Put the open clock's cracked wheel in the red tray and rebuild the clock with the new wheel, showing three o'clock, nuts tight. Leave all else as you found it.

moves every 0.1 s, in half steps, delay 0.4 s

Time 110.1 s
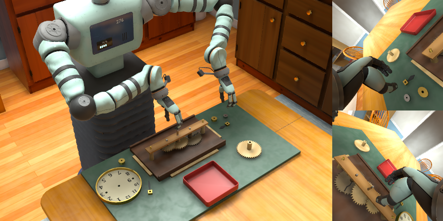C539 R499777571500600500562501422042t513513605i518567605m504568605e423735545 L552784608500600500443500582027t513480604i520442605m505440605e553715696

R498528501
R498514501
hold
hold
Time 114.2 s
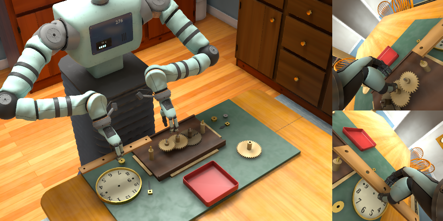C539 R443780532500600500558500418027t513520604i517559605m503559605e358721535 L491781566500600501443499582029t513481604i520440605m505440605e533746636

R498502501 L503518503
L501508504
hold
hold
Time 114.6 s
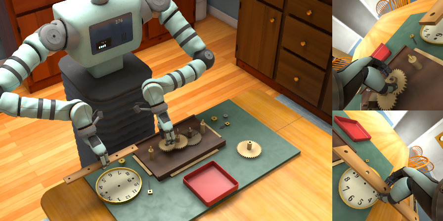C539 R432782524500600500558500418027t512520604i517559605m503559605e348715538 L490794565500600500443500582029t513481604i520440605m505440605e530750637

hold
hold
hold
hold
R503500503 L503502501
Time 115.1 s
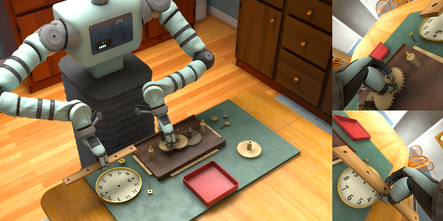C539 R432782524500600500557500418027t512520604i517559605m503559605e348715538 L490796565500600500443500582029t513481604i520440605m505440605e530750637

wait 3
Lt500495500i500505500m500505500
Rt502518495i500488496 Lt500489500i500511500m500511500
Lt500491500m500508500
Lt500496499i500502499m500502499
Lt501492497i499503498m500503498
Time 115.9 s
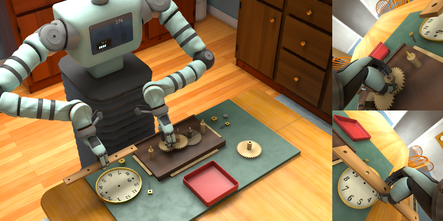C539 R433782524500600500557500418027t512520604i517559605m503559605e348715538 L490797565500600500443500582029t513481604i520440605m505440605e530750637

Lt501486495i499505498m500506497
L501494502
L501484502t501489497
L501466502i499506498
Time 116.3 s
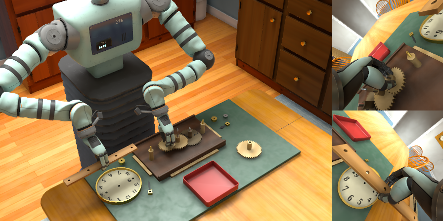C539 R433782524500600500557500418027t512520604i517558605m503559605e348715538 L490797565500600500443500582013t513474604i520448605m505448605e530750637

L501446502t501489497m499506498
L501430502t501488496e510478484
L501422502e511472480
L513424507e517472486
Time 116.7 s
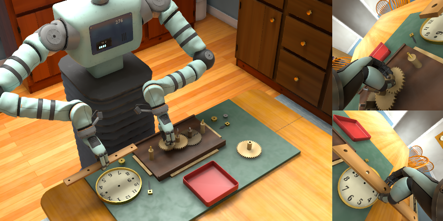C539 R433782524500600500557500418027t512520604i517558605m503559605e348715538 L490795565500600500443500582011t513472603i520448605m506448604e530750637

L536430514e530466503
L562450525
R501500504 L585478532
L599502536
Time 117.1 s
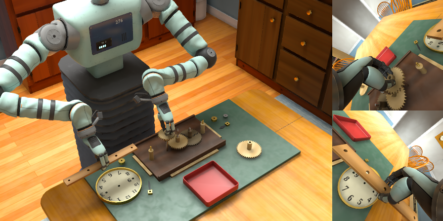C539 R433782524500600500557500418027t512520604i517558605m503559605e348715538 L490780565500600500443500582011t513472604i520448605m505449605e532746635

L601514536
Rt503519495i500488497 L599522534
L599528534
L597532535
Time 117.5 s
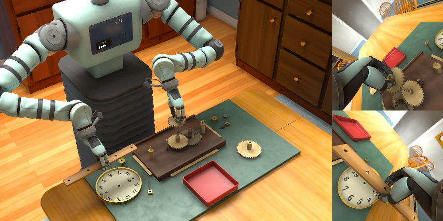C539 R432782524500600500557500418027t512520604i517558605m503559605e348715538 L503768569500600500443500582010t513472604i520448605m505449605e541740642

L595536535
L592540534
L592544532
L590548533
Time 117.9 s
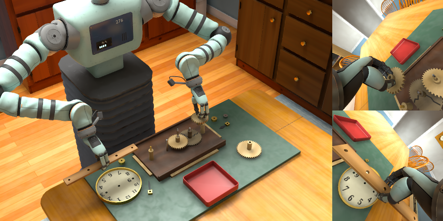C539 R433782524500600500557500418027t513520604i518559605m503559605e348715538 L525772577499600500443500582010t513472604i520448605m505449604e550736661

L587550531
L566558523
L533570513
L508566506
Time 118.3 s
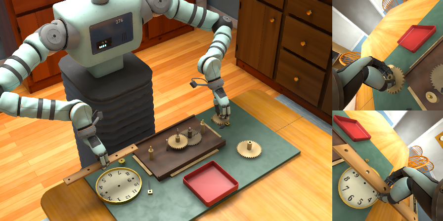C539 R433782524500600500557500418027t513520604i518559605m504559605e348715538 L546781584499600500443499582010t513472604i520448605m505449604e552732676

L499546503
L498524501t500491497m500504498
Lt499493498i499505499m500503499
hold
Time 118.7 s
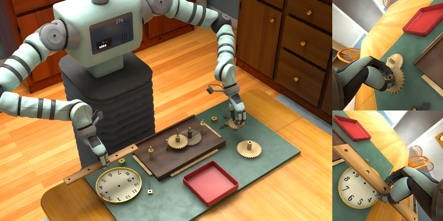C539 R433782524500600500557500418027t513520604i518559605m504559605e348715538 L561794589499600500443499582010t513472604i520448605m505449604e551734681

hold
L498502501i499504499
hold
L498502501e505490496
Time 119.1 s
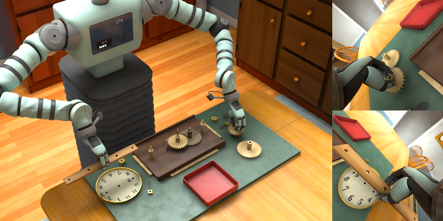C539 R433782524500600500557500418027t513520604i518559605m504559605e348715538 L561800589500600500443500582011t513472604i520448605m505449605e549737680

hold
L498500501
hold
hold
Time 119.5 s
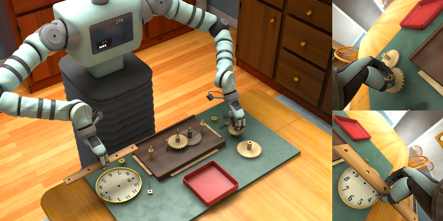C539 R433782524500600500557500418027t513520604i518559605m504559605e348715538 L561801589500600500443500582011t512472604i520448605m505449605e549738680

Lt501494499
Lt500498500i500501500m500501500
Lt500501500i500499500m500499500
Li500498500m500498500
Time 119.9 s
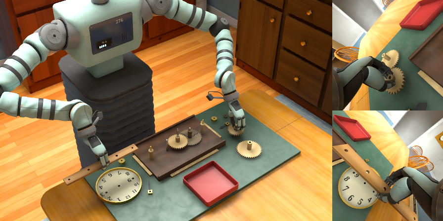C539 R433782524500600500557500418027t513520604i518559605m504559605e348715538 L561800589500600500443500582011t512472604i520448605m505449605e549737680

Lt500502500i500498500m500498500
Lt500502500i500497500m500497500
Lt500506500i500495500m500494500
Lt501506500i500495500m500494500
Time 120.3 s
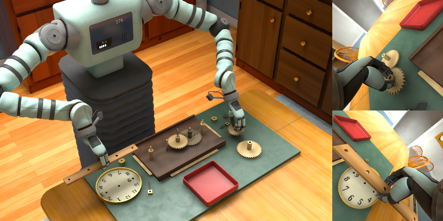C539 R433782524500600500557500418027t513520604i518559605m504559605e348715538 L561800589500600500443500582013t511473604i520447605m505448605e549737680

Lt501505500i500496500
Lt501503500
hold
hold
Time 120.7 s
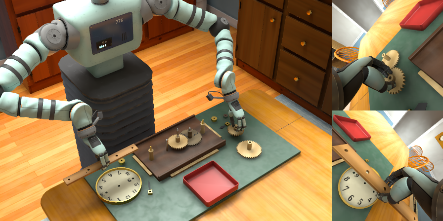C539 R433782524500600500557500418027t513520604i518559605m504559605e348715538 L561800589500600500443500582021t511477604i520443605m505443605e549737680

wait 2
L498498501
L498482501m501499500
L498460501
L494438500
L480428498
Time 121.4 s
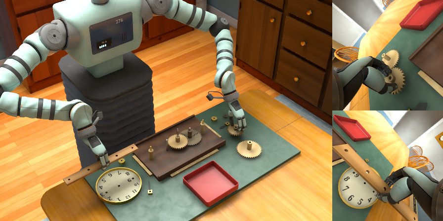C539 R433782524500600500557500418027t513520604i518559605m504559605e348715538 L561800589500600500443500582028t512481604i520440605m505440605e549737680

L450442488
L418460479
L404470475
L399474473
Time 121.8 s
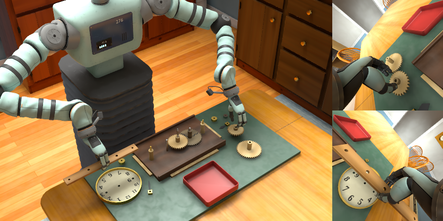C539 R433782524500600500557500418027t513520604i518559605m504559605e348715538 L560792589500600500443500582029t512481604i520440605m506440605e551733681

L397476473
L398476475e489518430
L400478475
L400480475
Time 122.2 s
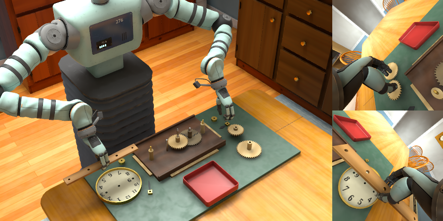C539 R433782524500600500557500418027t513520604i518559605m504559605e348715538 L545781584500600500443500582029t512481604i520440605m506440605e552733676

L400480475
L406488475
L432522483
L464558492
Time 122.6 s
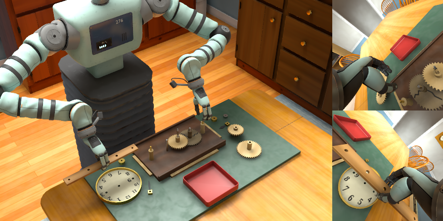C539 R433782524500600500557500418027t513520604i518559605m504559605e348716538 L522775578500600500443500582029t512481604i520440605m506440605e548739661

L487578500
L499582503e492516513
L501572504e495510510
Rt501518495 L501558502e496508508
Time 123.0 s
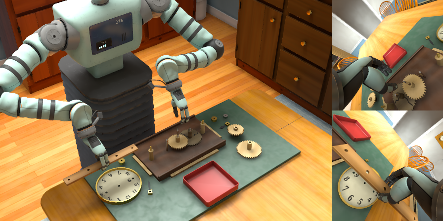C539 R432782524500600500557500418027t513520604i518559605m504559605e348715538 L502774573500600500443500582029t512481604i520440605m506439605e540745646

L501540502
L501526502
hold
L501504502
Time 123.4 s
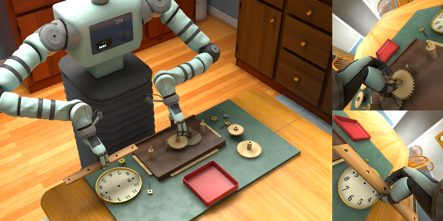C539 R433782524500600500557500418027t513520604i518559605m504559605e348715538 L501791572500600500443500582029t512481604i520440605m506439605e536750648

hold
hold
hold
hold
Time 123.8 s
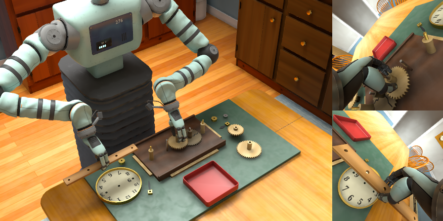C539 R433782524500600500557500418027t513519604i518559605m504559605e348715538 L501797572500600500443500582029t512481604i520440605m506439605e535751649

hold
L501502504
hold
L501500504
hold
L501502502
Lt500498500i500503500m500503500
Lt500492500i500508500m500508500
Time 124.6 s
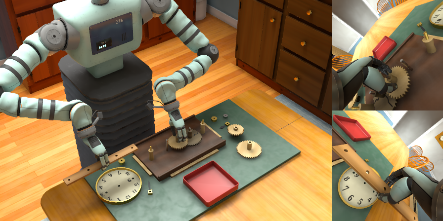C539 R433782524500600500557500418027t513519604i518559605m504559605e348715538 L501797572500600500443500582029t512481604i520440605m506439605e536751649

Lt500489500i500511500m500512500
Lt500497500i500502500m499501500
Li500502500m500501500
Lt501498499i500503499m500502499
Lt501491498i499507498m500507498
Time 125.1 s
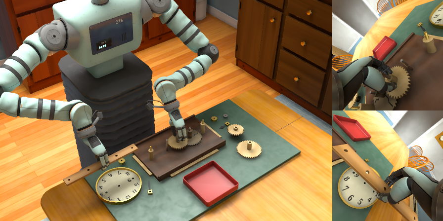C539 R433782524500600500557500418027t513519604i518559605m504559605e348715538 L501797572500600500443500582020t512477604i520445606m506444605e536751650

Lt501488497i499507498m499507498
L501500502t501491497i499505498m499505498
L501490502i499505498
L501476502
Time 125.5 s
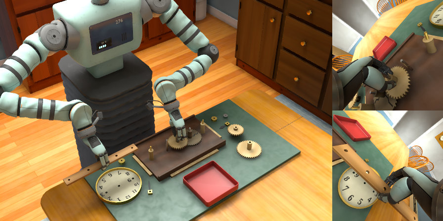C539 R433782524500600500557500418027t513519604i518559605m504559605e348715538 L501797572500600500443500582013t513474604i520448605m506448605e536751650

L499456503t501491498
L499438503e510480486
L501428502t501490498i499506499e513476481
L501422502t501490497e512474477
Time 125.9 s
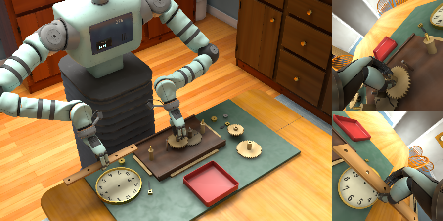C539 R433782524500600500557500418027t513519604i518559605m504559605e348715538 L501795572500600500443500582011t513473604i520449605m505450605e536751649

L501420502t501488496i499507498m500505498e511472474
L506424498t501487495i499508497
L533448485
L562476470
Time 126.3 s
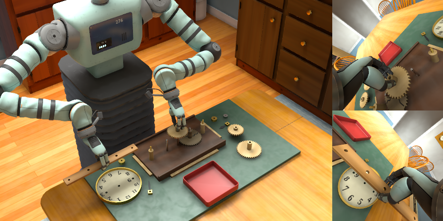C539 R433782524500600500557500418027t513519604i518559605m504559605e348715538 L501780572500600500443500582011t513473604i520449605m505450605e538748647

L580504462
L589524457
L591534457
L589540457
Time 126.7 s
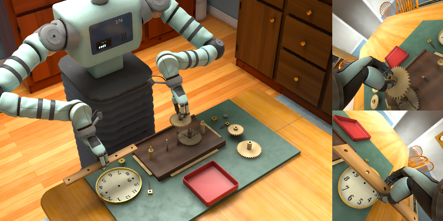C539 R432782524500600500557500418027t513519604i518559605m504559605e348715538 L506766570500600500443500582010t512473604i520449605m505450605e541742644

L587540458
L587540458
L589540457
L584542459
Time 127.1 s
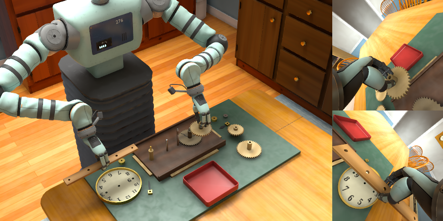C539 R433782524500600500557500418027t513519604i518559605m504559605e348715538 L525771560499600501443499582010t512472603i520449605m505450605e544739646

L562556470
L539572484
L519578494
L504572499
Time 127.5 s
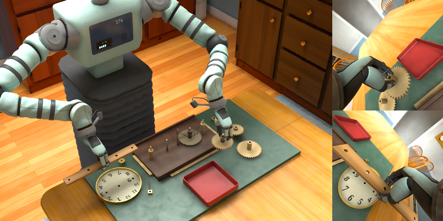C539 R433782524500600500557500418027t513519604i518559605m504559605e348715538 L545780550499600501443499582010t512472603i520449605m505450605e544737644

L499556503
L499536503
L499516503
hold
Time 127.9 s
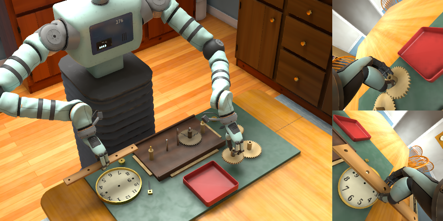C539 R433782524500600500557500418027t513519604i518559605m504559605e348715538 L553795546499600501443499582010t512472603i520449605m505450605e540740640

L501502502
hold
Lt501491498i499506498m500504499
Lt500497499i500502499m500501499
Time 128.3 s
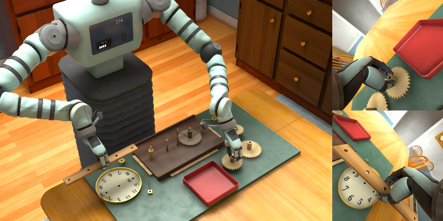C539 R433782524500600500557500418027t513519604i518559605m504559605e348715538 L552801546500600500443500582010t512472603i520449605m505450605e537743639

Lt500501500i500499500m500499500
Li500498500
Lt500501500i500498500m500498500
Lt500502500i500498500m500498500
Lt500506500i500493500m500493500
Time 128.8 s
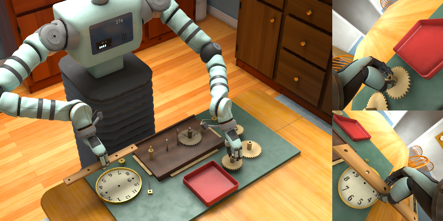C539 R433782524500600500557500418027t513519604i518559605m504559605e348715538 L552801546500600500443500582012t512473604i520449605m505449605e537743639

Lt500507500m500493500
Lt501505500
hold
hold
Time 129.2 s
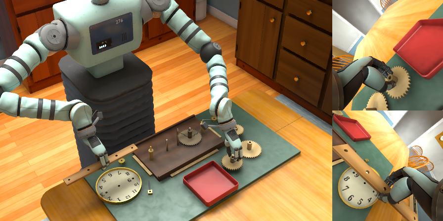C539 R433782524500600500557500418027t513519604i518559605m504559605e348715538 L552801546500600500443500582016t512475604i520446605m505447605e537743639

Lt500501501
L499498503
L499482503e513484500
L501464502
L497446503
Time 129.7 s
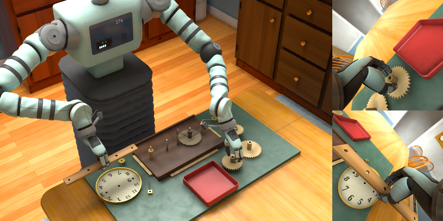C539 R433782524500600500557500418027t513519604i518559605m504559605e348715538 L552801546500600500443500582028t513481604i520440605m505440605e537743639

L490434509
L470444530
L446464550
L434478563
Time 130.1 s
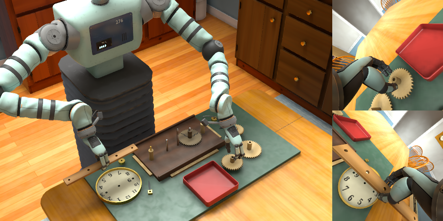C539 R433782524500600500557500418027t513519604i518559605m504559605e348715538 L552795546500600500443500582029t513482605i520440605m505440605e539741639

L429486568
L427490567e508508539
L425490567e504506532
L427490567e501510529
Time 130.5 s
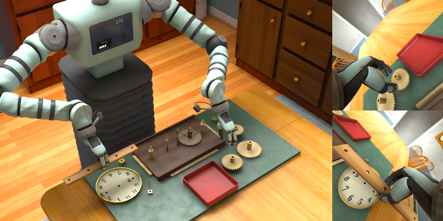C539 R433782524500600500557500418027t513519604i518559605m504559605e348715538 L544784554500600500443500582029t513482605i520440605m505440605e543739646

L427492567
L432506563
L441522554
L464548532
